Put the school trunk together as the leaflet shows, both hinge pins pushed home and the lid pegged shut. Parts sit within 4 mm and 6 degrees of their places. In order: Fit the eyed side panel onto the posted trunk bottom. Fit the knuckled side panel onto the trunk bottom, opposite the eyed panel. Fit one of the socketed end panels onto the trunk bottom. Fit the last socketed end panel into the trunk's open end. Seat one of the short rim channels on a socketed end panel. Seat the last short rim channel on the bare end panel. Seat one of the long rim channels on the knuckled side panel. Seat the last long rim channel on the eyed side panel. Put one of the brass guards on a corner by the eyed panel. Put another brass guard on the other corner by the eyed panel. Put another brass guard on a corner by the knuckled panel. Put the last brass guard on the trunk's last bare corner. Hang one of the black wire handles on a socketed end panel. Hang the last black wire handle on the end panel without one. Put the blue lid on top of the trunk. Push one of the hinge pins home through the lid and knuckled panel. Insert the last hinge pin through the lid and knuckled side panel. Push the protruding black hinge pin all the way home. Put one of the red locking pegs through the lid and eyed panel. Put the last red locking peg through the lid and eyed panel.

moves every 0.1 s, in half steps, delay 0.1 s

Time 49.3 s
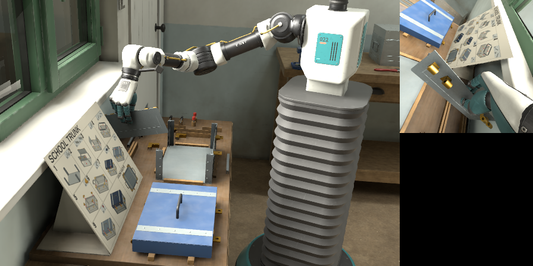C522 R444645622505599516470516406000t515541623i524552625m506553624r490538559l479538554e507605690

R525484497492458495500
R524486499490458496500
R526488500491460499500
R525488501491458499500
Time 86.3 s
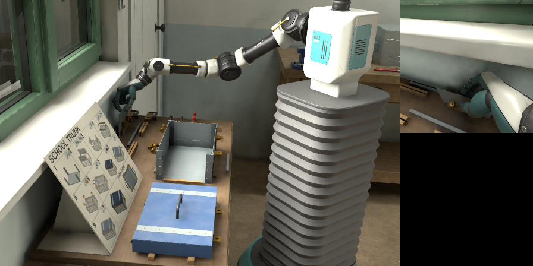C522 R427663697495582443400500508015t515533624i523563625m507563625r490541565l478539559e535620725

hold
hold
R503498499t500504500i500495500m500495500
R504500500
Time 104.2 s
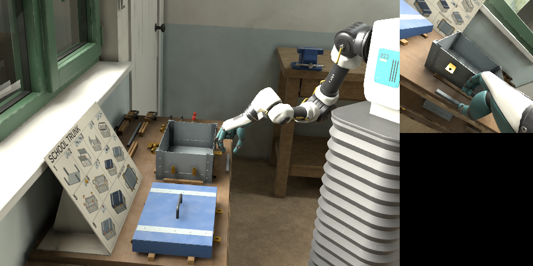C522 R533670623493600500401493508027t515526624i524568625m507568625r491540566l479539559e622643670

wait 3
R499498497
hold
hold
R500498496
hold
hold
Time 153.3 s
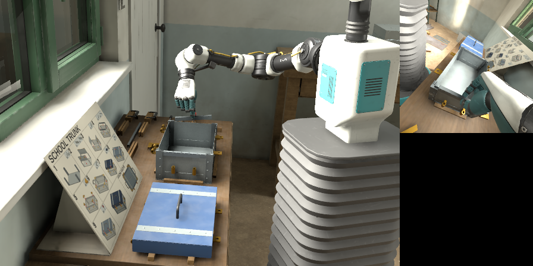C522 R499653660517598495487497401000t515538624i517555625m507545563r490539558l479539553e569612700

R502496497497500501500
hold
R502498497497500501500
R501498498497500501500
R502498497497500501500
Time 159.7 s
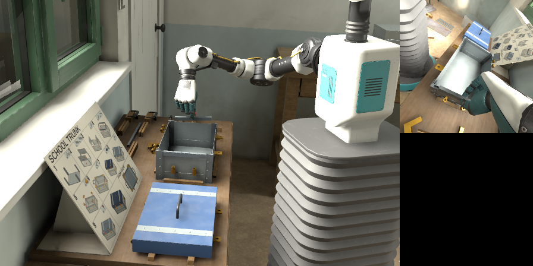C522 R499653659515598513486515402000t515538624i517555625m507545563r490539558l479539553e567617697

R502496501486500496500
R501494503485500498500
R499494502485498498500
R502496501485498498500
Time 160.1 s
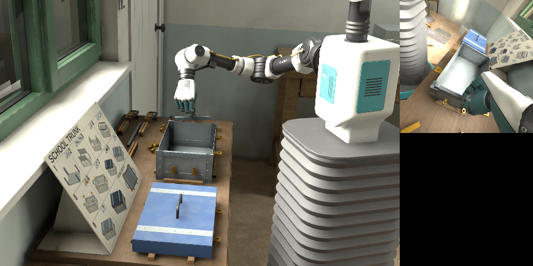C522 R499653659517598503486505401000t515538624i517555625m507545563r490539558l479539553e568615698

R501498498488498497500
R503498499
hold
hold
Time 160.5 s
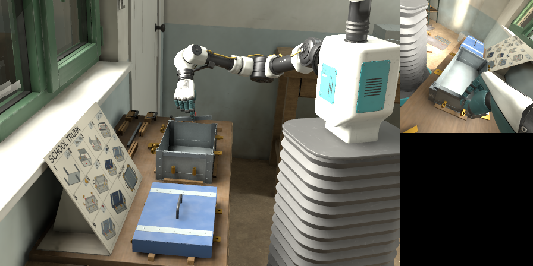C522 R498653659519598495487498401000t515538624i517555625m507545563r490539558l479539553e567615698

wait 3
R503496499497500501500
hold
R503496499496500502500
R501498498496500502500
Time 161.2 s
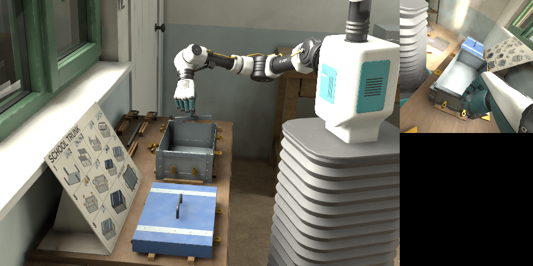C522 R499653659519598494487496401000t515538624i517555625m507545563r490539558l479539553e568614698

R503498499496500502500
hold
R502498501497500501500
R501500498
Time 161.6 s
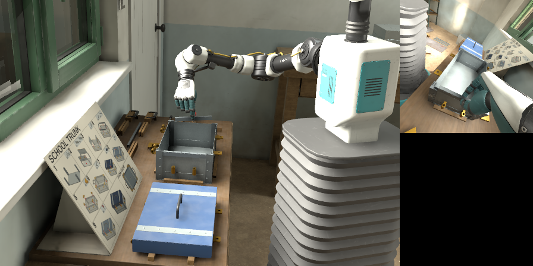C522 R499654660518598492487494401000t515538624i517555625m507545563r490539558l479539553e568613699

R501504498
R502506497
R503508499
R503508499
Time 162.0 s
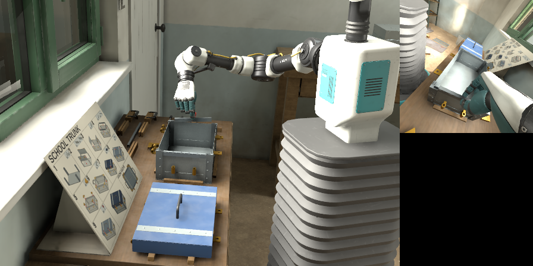C522 R499655659518598491487493401000t515538624i517555625m507545563r490539558l479539553e568614699

R503506499
R501504498
R501504498
R501496498
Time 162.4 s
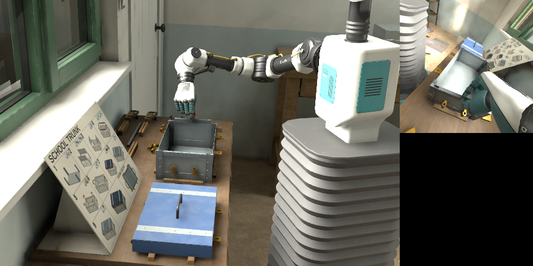C522 R499656660518598491487493401000t515538624i517555625m507545563r490539558l479539553e569615699

hold
hold
hold
hold
hold
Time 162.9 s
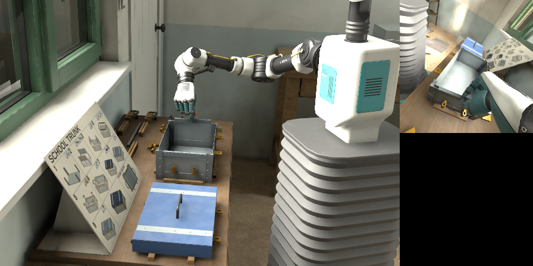C522 R498656660518598491487493401000t515538624i517555625m507545563r490539558l479539553e568615699

R503486499
R503474499
R503474499
R502484497
hold
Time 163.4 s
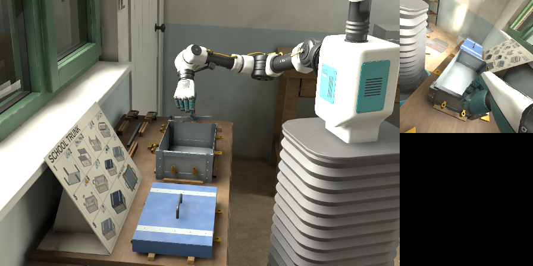C522 R499653660518598491487493401000t515538624i517555625m507545563r490539558l479539553e568613699

hold
hold
hold
R504498498499502502500
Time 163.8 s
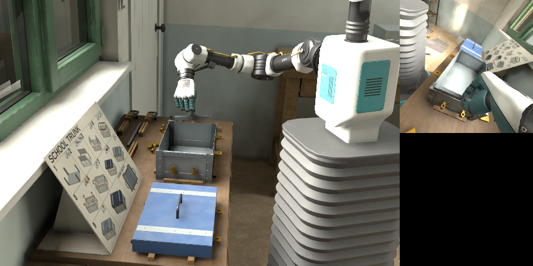C522 R499653660518598491487493401000t515538624i517555625m507545563r490539558l479539553e568613699

R504498498501502503500
R506500499502502504500
hold
R504500498502502504500
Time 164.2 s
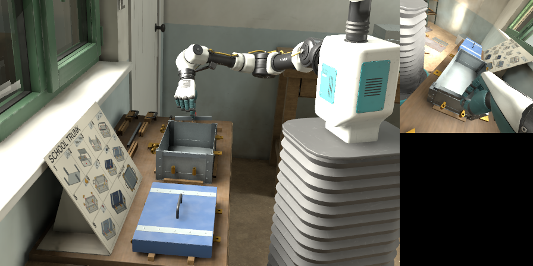C522 R499653659516598491486493401000t515538624i517555625m507545563r490539558l479539553e569611701

hold
R504498498502502504500
R504498498
R504502498
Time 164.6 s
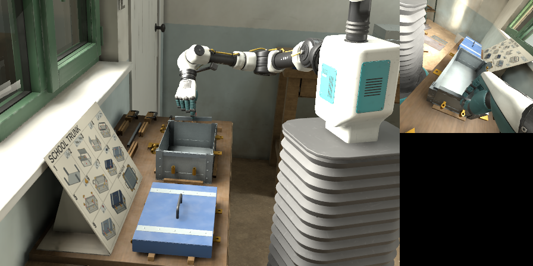C522 R499654659514599492485494401000t515538624i517555625m507545563r490539558l479539553e571609702

R501506498
R501506498
R501506498
R501504498
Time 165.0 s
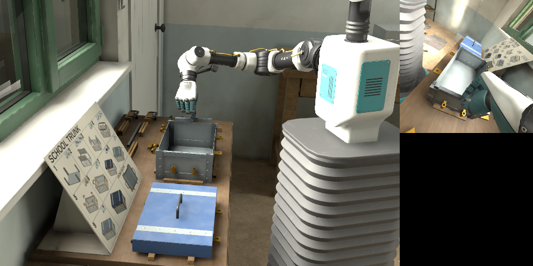C522 R499655659514599492485494401000t515538624i517555625m507545563r490539558l479539553e571610702

R501504498
R501502498501500498500
hold
R501500498499500497500
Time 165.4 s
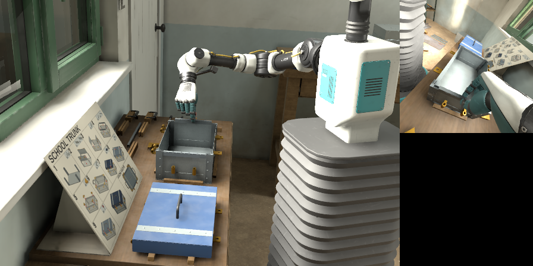C522 R499657659514599492485494401000t515538624i517555625m507545563r490539558l479539553e571611701

R503502499499500497500
R501502498
R501502498501500498500
R501502498
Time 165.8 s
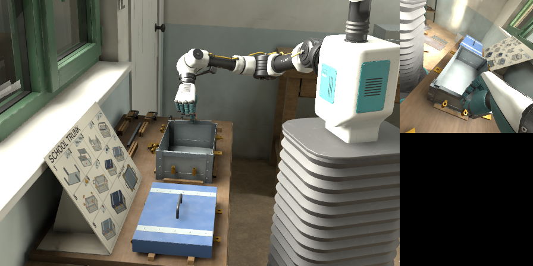C522 R499657659516598492485494401000t515538624i517555625m507545563r490539558l479539553e570613700

R503502499
R501502498
R501502498
R502500497498500499500
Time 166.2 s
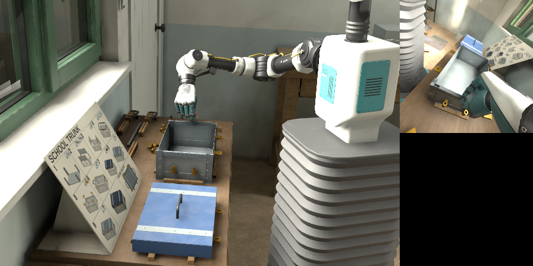C522 R499659659516598492485495401000t515538624i517555625m507545563r490539558l479539553e570614700

hold
R503498499
hold
hold
hold
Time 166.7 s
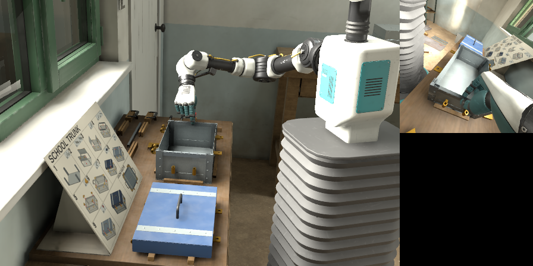C522 R499659659517598491485494401000t515538624i517555625m507545563r490539558l479539553e570615699

Rt501509497i501491497
R501494498t501500500i500499500
Rt500498500i500502500
Rt500496500i500504500
R504494498t500494500i499506500m500500502r500500502l500500501
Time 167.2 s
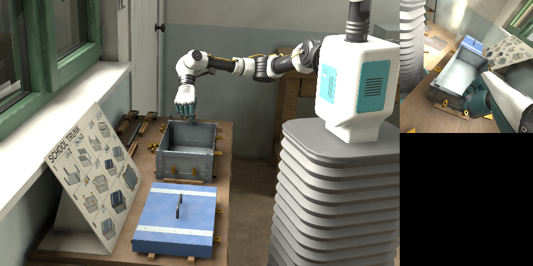C522 R499659659517598491485494401001t515535625i517557625m507545563r490539558l479539553e570615699

R504492498t500494500i499507500m500497504r500500504l500500502
R503480499t500496500i499504500m500500505r500500503l500501504
R501468498t500499500m500498506r500501505l500500504
R501462498m499500507l500500503
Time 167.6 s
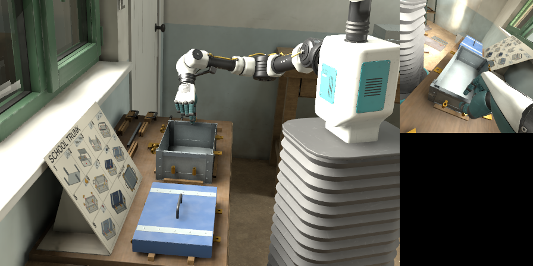C522 R499657659517598491485494401009t515530624i516564625m507544567r491539562l479539556e570614700

R504466498
R504478498m500501504l500500502
R501488498r499501501
hold
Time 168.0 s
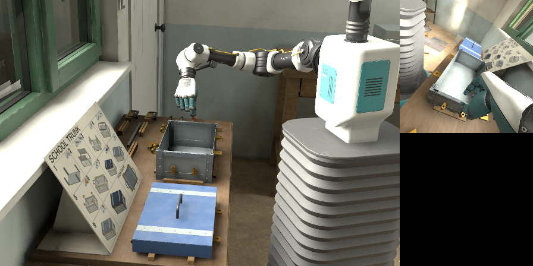C522 R499652659517598492485494401009t515530624i515564625m506543573r491539565l479539559e570610701

R501496498
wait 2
Rt500499500i500502501m500500501
Rt500490502i500512503m499501512
Rt500475502i501525502m498513534
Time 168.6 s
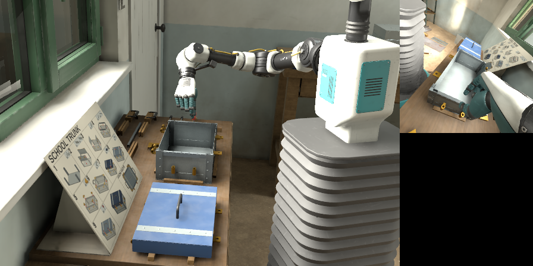C522 R499652659517598491485494401009t515530624i515565625m507543574r490540566l478539560e569610701

Rt500465499i504532499m497543547
Rt500468496i507529496m498557537
Rm502549517
Rt500491498i505508498m503526502
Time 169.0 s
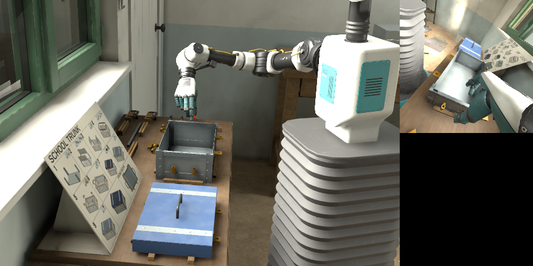C522 R499652659517598491485494401077t515497625i519598626m504580623r490540566l478539560e569610701

hold
Ri501501500m501503499
hold
Rm500501500
R497496501500504500500t500513501i500488501m500491500
